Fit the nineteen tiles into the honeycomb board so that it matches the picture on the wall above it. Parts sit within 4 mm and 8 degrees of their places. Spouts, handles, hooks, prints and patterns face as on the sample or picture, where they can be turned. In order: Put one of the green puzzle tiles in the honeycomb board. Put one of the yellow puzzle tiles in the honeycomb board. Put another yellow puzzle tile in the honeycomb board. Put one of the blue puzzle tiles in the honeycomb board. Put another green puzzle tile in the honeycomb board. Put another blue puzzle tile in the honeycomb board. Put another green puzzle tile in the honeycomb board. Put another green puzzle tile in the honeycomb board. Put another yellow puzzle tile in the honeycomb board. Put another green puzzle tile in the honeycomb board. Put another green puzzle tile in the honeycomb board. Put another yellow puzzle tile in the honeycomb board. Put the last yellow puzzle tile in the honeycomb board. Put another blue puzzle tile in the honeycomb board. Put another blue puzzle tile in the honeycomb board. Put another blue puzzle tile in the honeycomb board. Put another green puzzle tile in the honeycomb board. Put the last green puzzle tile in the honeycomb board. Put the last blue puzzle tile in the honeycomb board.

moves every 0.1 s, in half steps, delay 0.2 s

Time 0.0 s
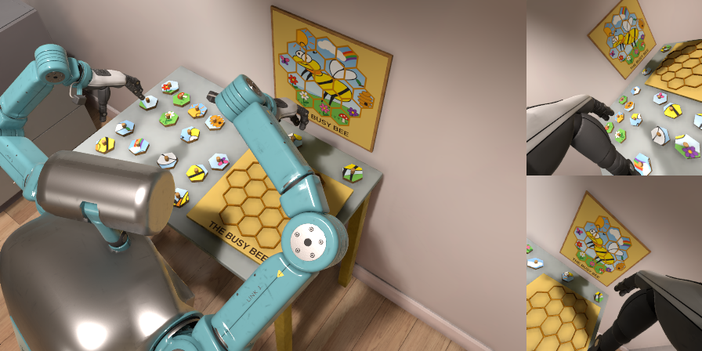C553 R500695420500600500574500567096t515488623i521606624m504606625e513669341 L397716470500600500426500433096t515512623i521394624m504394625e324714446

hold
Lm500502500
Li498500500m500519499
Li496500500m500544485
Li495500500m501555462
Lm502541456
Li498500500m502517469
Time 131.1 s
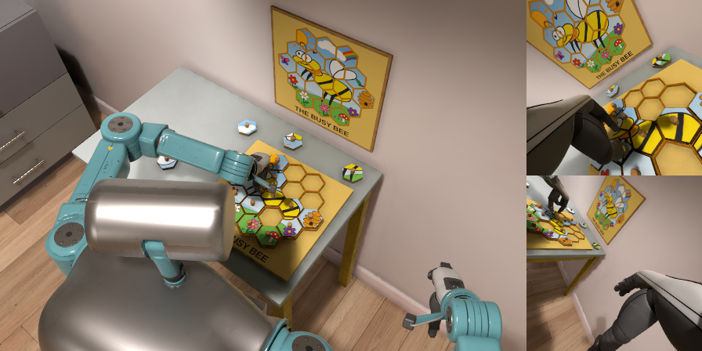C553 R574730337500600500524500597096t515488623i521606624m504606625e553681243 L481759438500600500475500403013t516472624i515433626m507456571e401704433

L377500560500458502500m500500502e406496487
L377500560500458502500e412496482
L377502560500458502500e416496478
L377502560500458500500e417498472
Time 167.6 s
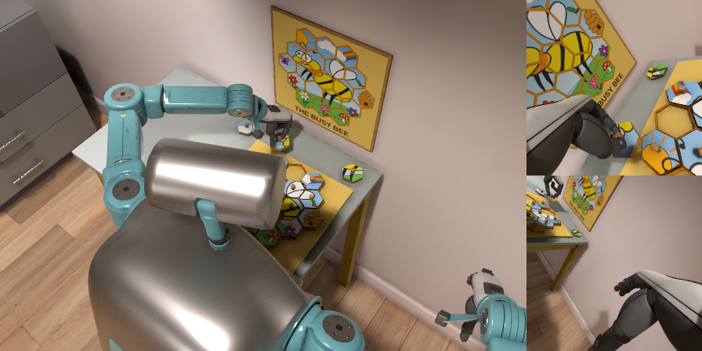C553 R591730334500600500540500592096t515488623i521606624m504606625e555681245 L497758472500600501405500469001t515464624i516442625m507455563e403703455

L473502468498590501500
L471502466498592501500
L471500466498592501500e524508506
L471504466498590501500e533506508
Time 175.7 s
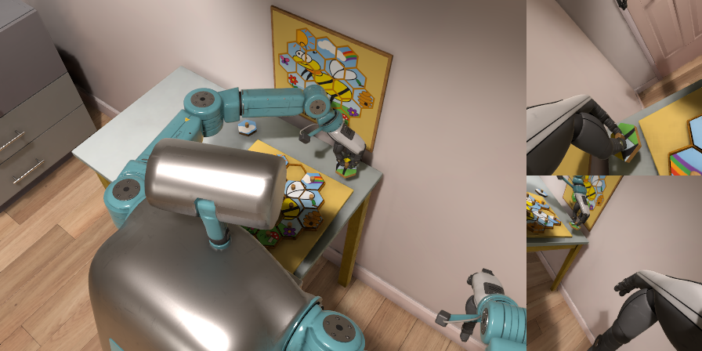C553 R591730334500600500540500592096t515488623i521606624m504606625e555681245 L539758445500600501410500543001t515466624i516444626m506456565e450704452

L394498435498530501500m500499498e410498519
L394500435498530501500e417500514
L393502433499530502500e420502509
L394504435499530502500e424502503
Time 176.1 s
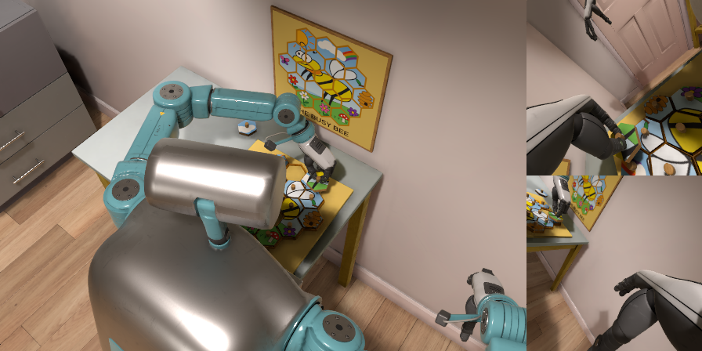C553 R590730334500600500540500592096t515488623i521606624m504606625e555680245 L520758433501600501419500559001t515466624i516444626m506455563e431703457

L396506436499530502500e430504500
L409510443498526501500e437506496
L428512455498522501500
L456510472499514502500
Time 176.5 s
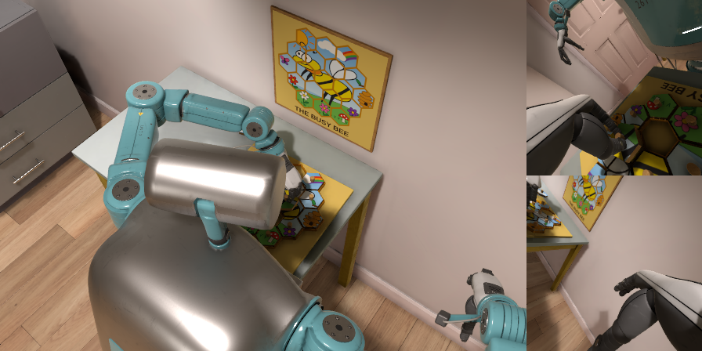C553 R591730334500600500540500592096t515488623i521606624m504606625e555681245 L497759419501600500434500575001t515466624i516444626m506455563e416704457

L478508487501508502500
L493506496
hold
L500502500498500501500
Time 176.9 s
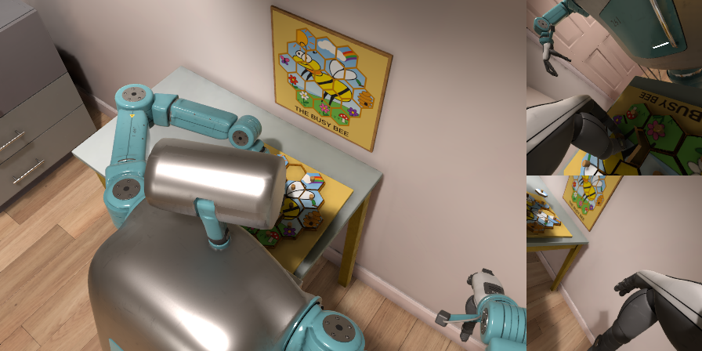C553 R591730334500600500540500592096t515488623i521606624m504606625e555680245 L493760416500600501438500579001t515466624i516444626m506455562e412705456

hold
hold
hold
L500508500500492500500
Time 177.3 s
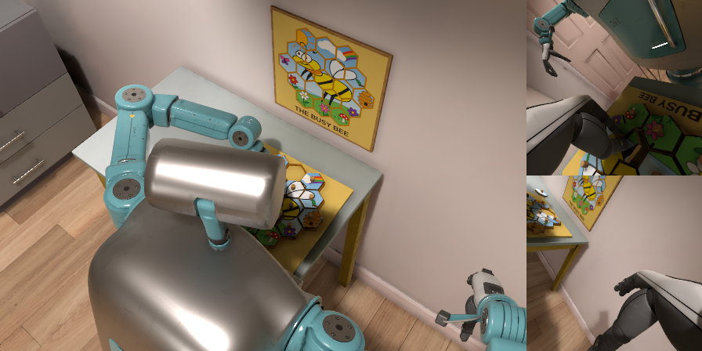C553 R591730334500600500540500592096t515488623i521606624m504606625e555680245 L493761416500600500438500579001t515466624i516444626m506455562e412705456

L501518502500486500500
L500524500500488500500
L500524500500494500500
L500520500
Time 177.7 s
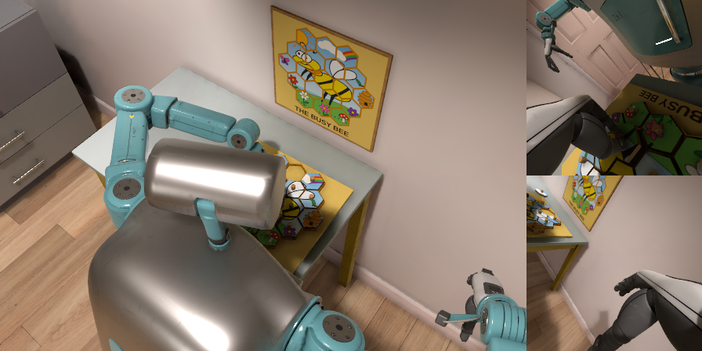C553 R590730334500600500540500592096t515488623i521606624m504606625e555680245 L493764416500600500433500574001t515466624i516444626m506455562e411706456

L500516500t503489497
L500512500
L500508500t502491498i501509497
Lt500497499i500503499
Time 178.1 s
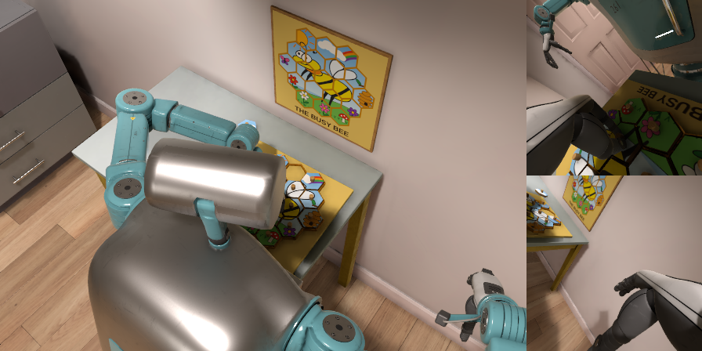C553 R591730334500600500540500592096t515488623i521606624m504606625e555680245 L493768416500600500432500574002t516466624i516444626m506455562e411708456

Lt499500500i500499500
Lt500501500i500498500
Lt500501500i500497500
Lt500502499i500497500
Lt500505500i499492500m500500502
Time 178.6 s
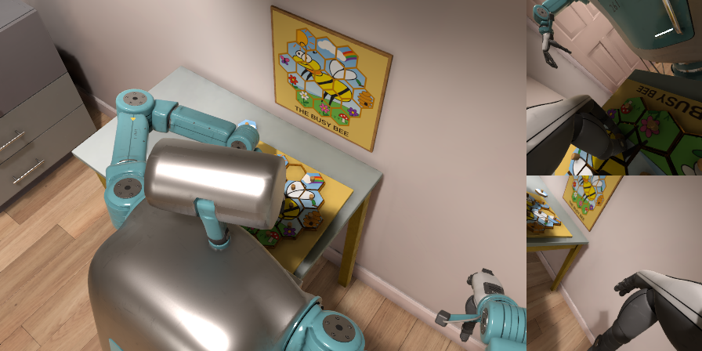C553 R591730334500600500540500592096t515488623i521606624m504606625e555680245 L493768416500600500432500574004t515468625i516442626m506455562e411708456

Lt500505500i499492500
Lt500502500i499492500m500501507
Lt500499500m500501508
L500500500t500501500i499495500
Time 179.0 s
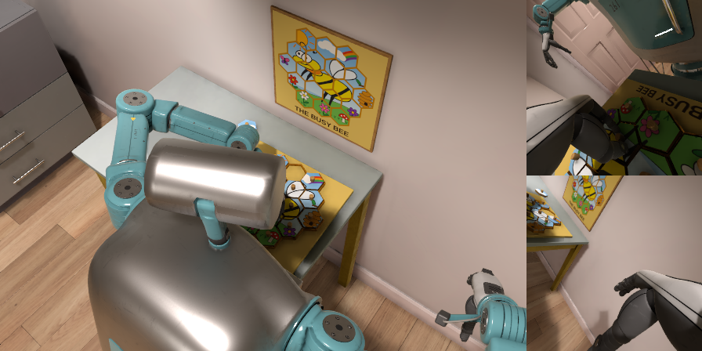C553 R591730334500600500540500592096t515488623i521606624m504606625e555680245 L493768416500600500432500574012t515472624i515434625m506456567e411708456

L500494500m500499503
L500486500m500500502
L501474502i500502500m500500502
L500468506500498500500i500503500
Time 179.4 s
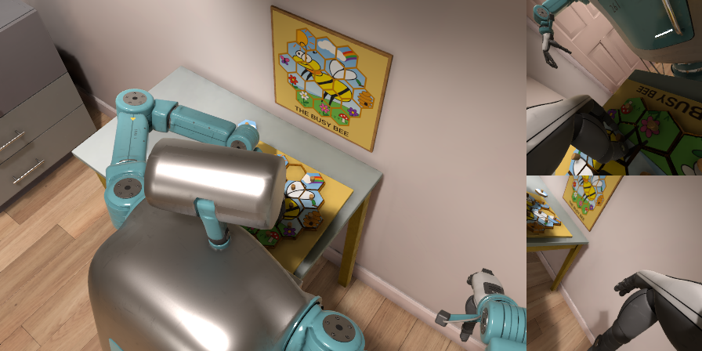C553 R591730334500600500540500592096t515488623i521606624m504606625e555680245 L493766416500600500432500574015t515473624i515430625m506456572e411708456

L494468524500494500500m500500502
L490472548500492500500i500502500
L484480583500486500500e463482493
L477490611500482500500
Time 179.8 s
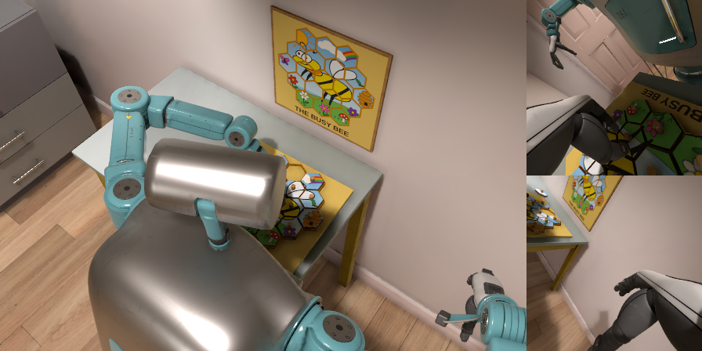C553 R590730334500600500540500592096t515488623i521606624m504606625e555680245 L491760424500600500429500570013t515473624i515433626m506456574e407705456

L473496625500478500500
L472500629500478500500
L472500631502478501500
L473500633502478501500
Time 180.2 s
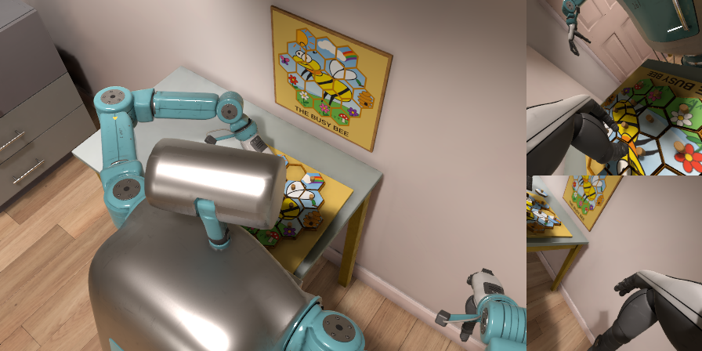C553 R590730334500600500540500592096t515488623i521606624m504606625e555681245 L486759450500600500419501559013t515473624i515434626m506456574e399704453

L473500633500476500500e507496502
L474502631500476500500
L474506631502478501500
L473514627502478501500
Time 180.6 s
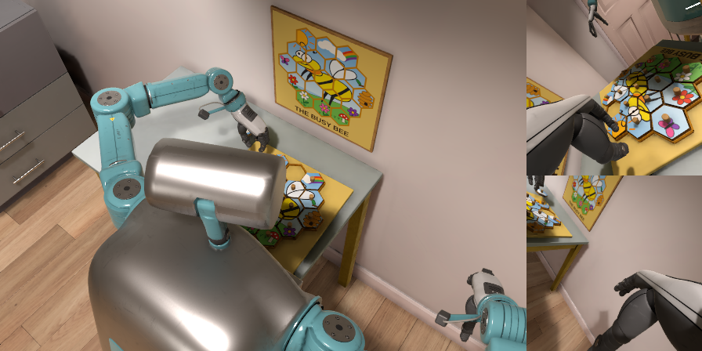C553 R591730334500600500540500592096t515488623i521606624m504606625e555680245 L481759475501600499411501546013t515473624i515434626m506456574e400704454

L477520611502480499500
L482522589502484499500
L490520556502490501500
L497518528
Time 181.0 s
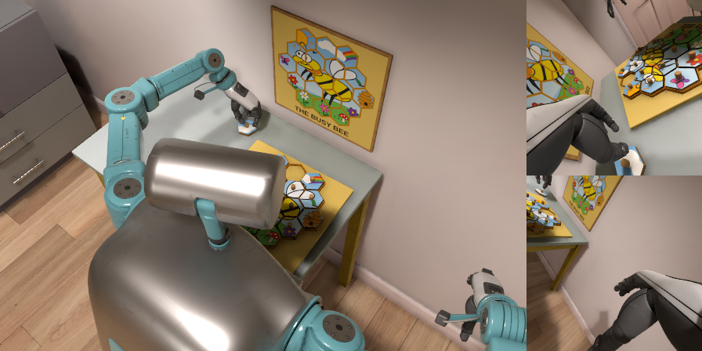C553 R591730334500600500540500592096t515488623i521606624m504606625e555680245 L475763500501600499405501532013t515473624i515434626m506456574e409707456

L498512509
L501506502
hold
hold
